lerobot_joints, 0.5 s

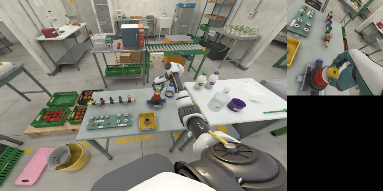R joints 40 29 74 56 -95 -52, 559 -359 151, -1 0 -100, 61 79 0, 24, tips 15 27 124, 24 65 125, 6 66 126, -10 41 63, -21 39 57. Torso joints 462. Base. Head -22 46. Camera 68 -35 685, 64 -26 -72, -38 -93 0
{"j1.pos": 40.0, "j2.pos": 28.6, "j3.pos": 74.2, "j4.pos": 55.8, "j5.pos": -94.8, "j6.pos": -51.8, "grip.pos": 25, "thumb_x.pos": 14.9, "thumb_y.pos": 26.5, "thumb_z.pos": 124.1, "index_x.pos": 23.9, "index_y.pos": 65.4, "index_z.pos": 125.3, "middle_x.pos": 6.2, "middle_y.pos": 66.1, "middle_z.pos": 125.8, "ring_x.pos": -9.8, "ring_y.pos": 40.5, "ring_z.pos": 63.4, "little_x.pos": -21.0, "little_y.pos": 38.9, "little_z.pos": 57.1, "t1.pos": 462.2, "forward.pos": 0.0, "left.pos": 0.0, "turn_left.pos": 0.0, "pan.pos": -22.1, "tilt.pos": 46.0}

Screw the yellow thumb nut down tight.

{"j1.pos": 27.4, "j2.pos": 18.7, "j3.pos": 93.9, "j4.pos": 12.7, "j5.pos": -84.9, "j6.pos": 9.6, "grip.pos": 9, "thumb_x.pos": 17.8, "thumb_y.pos": 53.6, "thumb_z.pos": 115.2, "index_x.pos": 21.5, "index_y.pos": 52.5, "index_z.pos": 121.3, "middle_x.pos": 5.4, "middle_y.pos": 50.1, "middle_z.pos": 119.2, "ring_x.pos": -9.7, "ring_y.pos": 40.6, "ring_z.pos": 58.2, "little_x.pos": -20.6, "little_y.pos": 39.7, "little_z.pos": 52.5, "t1.pos": 462.3, "forward.pos": 0.0, "left.pos": 0.2, "turn_left.pos": 0.0, "pan.pos": -22.0, "tilt.pos": 46.0}
